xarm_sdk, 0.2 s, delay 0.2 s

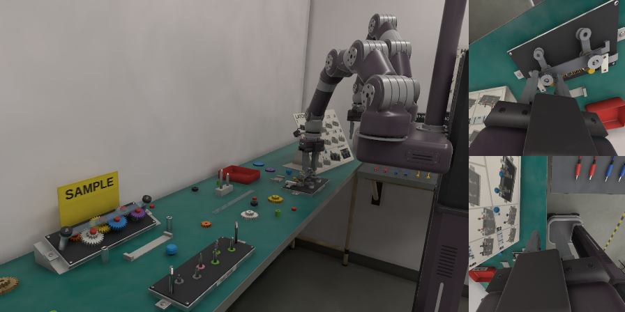R 238 -452 177, 0 0 -100, -98 -18 0, 31. L 360 -176 68, 0 0 -100, 57 82 0, 35. Base. Camera -49 1174 450, 48 -84 -24, -86 -51 4
right.set_servo_cartesian([238.4, -452.2, 176.7, 179.8, -0.1, -79.4])
right.set_gripper_position(282)
left.set_servo_cartesian([359.9, -176.1, 68.2, 179.9, 0.0, 145.4])
left.set_gripper_position(315)
base.move(0.0, 0.0, 0.0)

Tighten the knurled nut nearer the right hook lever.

right.set_servo_cartesian([238.4, -452.4, 176.6, 179.8, -0.1, -79.4])
left.set_servo_cartesian([359.8, -177.5, 67.1, 179.9, -0.1, 196.6])
base.move(0.0, -0.2, 0.0)
